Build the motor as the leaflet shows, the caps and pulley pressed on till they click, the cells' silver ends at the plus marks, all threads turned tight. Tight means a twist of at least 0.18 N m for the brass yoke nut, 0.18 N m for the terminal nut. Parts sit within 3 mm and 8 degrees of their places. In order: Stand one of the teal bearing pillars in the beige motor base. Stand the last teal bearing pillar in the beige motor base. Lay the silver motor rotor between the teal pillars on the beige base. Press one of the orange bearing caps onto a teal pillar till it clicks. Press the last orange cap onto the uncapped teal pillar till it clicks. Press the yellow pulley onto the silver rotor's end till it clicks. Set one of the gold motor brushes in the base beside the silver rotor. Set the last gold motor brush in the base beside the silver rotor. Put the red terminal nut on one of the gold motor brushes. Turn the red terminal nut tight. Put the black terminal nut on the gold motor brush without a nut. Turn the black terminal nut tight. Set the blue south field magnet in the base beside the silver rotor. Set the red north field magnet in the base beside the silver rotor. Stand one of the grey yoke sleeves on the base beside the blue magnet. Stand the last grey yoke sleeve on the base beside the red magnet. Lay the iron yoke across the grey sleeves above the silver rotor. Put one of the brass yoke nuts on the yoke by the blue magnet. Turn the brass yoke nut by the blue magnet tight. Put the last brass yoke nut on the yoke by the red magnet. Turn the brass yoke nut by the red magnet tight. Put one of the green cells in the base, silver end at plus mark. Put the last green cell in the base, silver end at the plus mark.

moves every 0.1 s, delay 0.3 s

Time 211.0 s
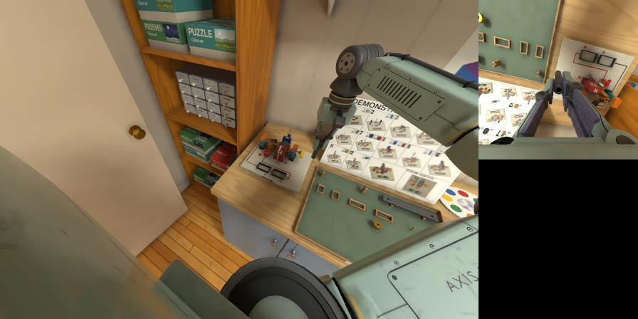C546 R562590357500600499405500530013e582541273

R472501520501496500500e486501523
R486501510
R496501503
R500500500
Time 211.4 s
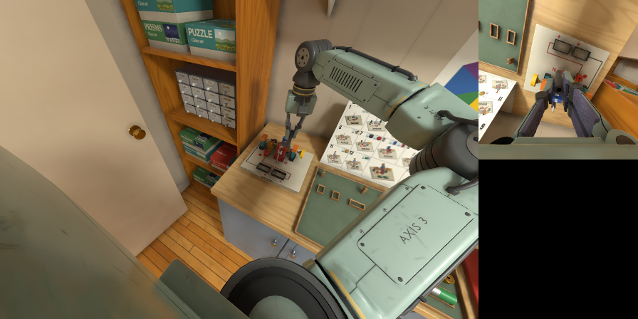C546 R542590371500600499402500521013e575541288

R500500500
hold
hold
R500500500
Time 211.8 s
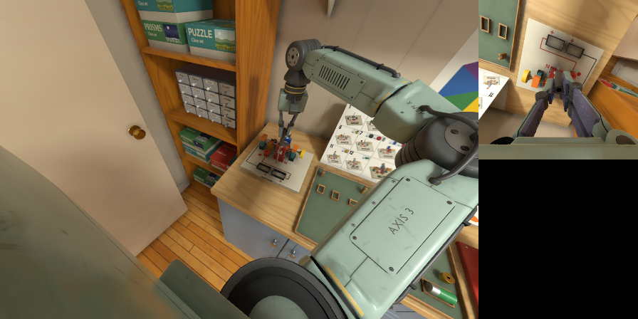C546 R541591372500600500402500521013e574541289

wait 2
R500500500
R500501500
R501503500
R501505500
R500505500
R500505500
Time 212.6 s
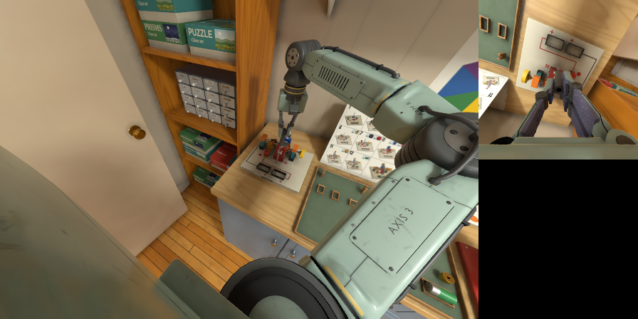C546 R541591372500600500402500521013e574542289

R500505500
R500505500
R500504500
hold
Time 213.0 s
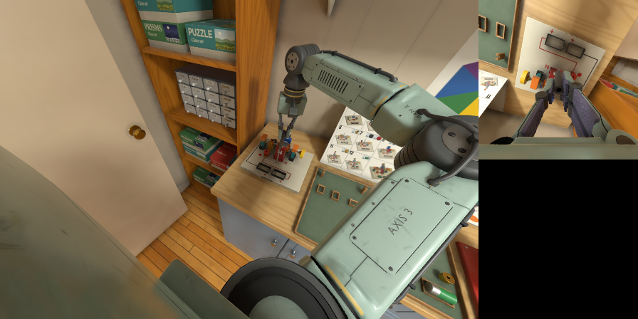C546 R541594373500600500402500521013e575543289

hold
hold
R500504500
R500510500
R500518500
